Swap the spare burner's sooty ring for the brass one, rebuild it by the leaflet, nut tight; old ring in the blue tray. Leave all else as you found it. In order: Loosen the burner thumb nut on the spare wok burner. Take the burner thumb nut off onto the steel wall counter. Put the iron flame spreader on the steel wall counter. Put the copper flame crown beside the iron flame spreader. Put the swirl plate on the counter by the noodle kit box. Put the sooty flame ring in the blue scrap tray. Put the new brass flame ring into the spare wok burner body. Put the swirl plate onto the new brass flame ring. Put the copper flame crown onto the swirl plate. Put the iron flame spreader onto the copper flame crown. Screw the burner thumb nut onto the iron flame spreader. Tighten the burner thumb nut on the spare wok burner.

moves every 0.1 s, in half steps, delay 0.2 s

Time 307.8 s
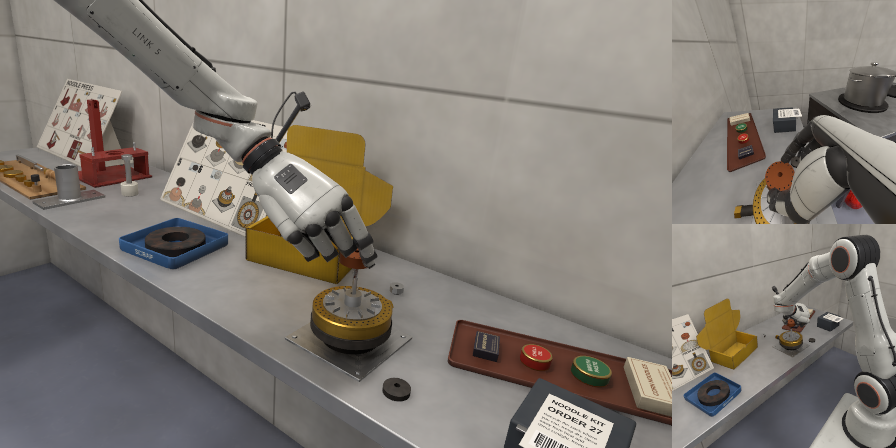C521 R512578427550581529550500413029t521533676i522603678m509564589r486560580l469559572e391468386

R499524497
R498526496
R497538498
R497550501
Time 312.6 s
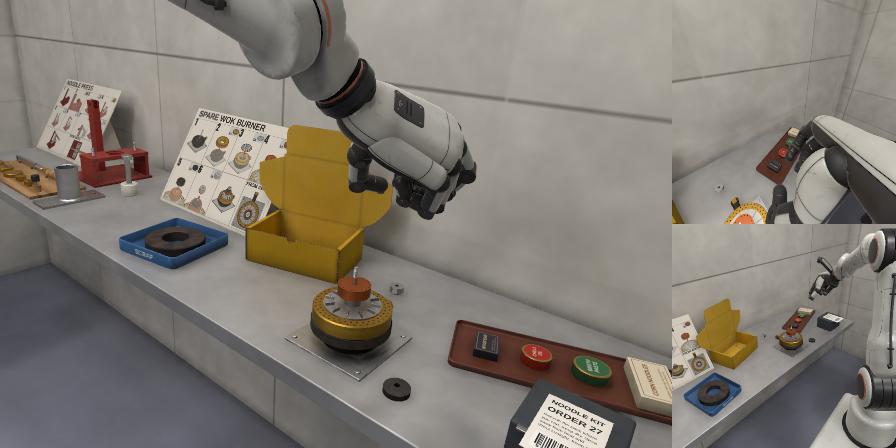C521 R526548404503583556600500493027t523533655i523600656m509562606r486557593l470555585e390463363

R517612475500454500500
R514612480500458500500
R508614486500472500500
R504614493500484500500
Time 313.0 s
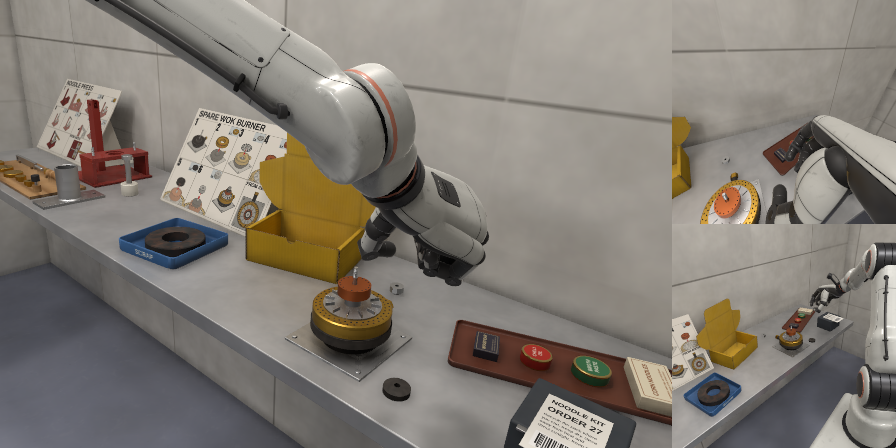C521 R529569399486583554597500525027t523533655i523600656m509562606r486557593l470555585e410474359

R499610497
R497610498
R496606500
R496592500
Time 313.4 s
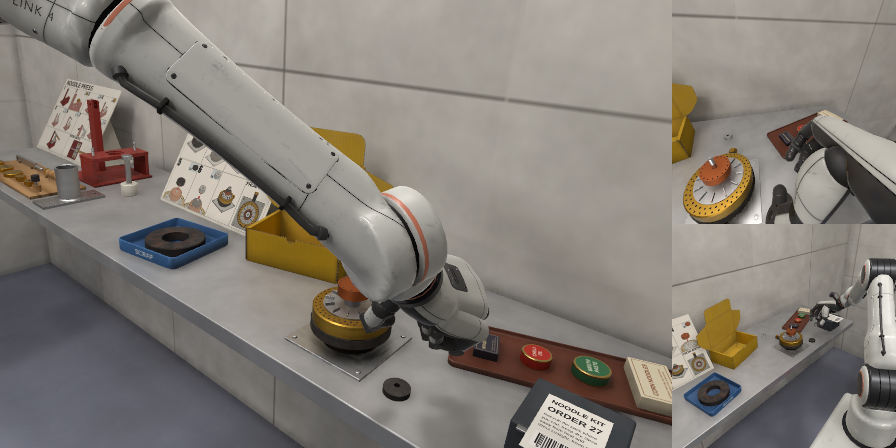C521 R530594397480583552593501536027t523533655i523600656m509562606r486557593l470555585e424488356

R496562500
R496534500
R498516499
R497508501
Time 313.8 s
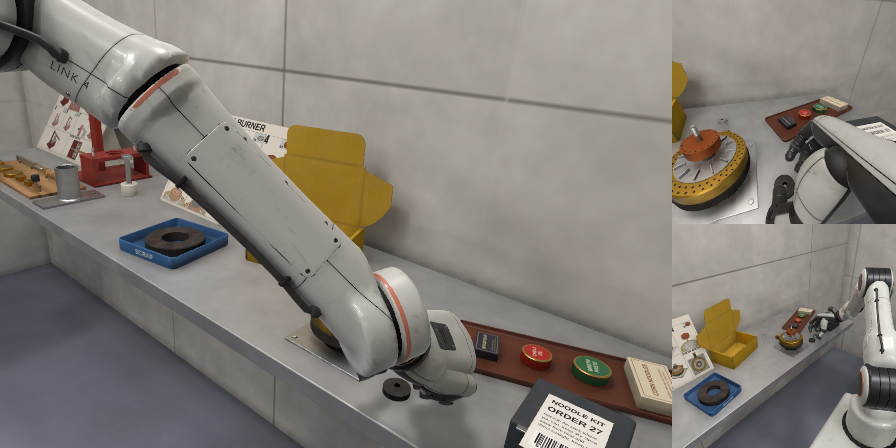C521 R530611397480582553594500535027t523533655i523600656m509562606r486557593l470555585e431496355

R497502501
R497500501
hold
hold
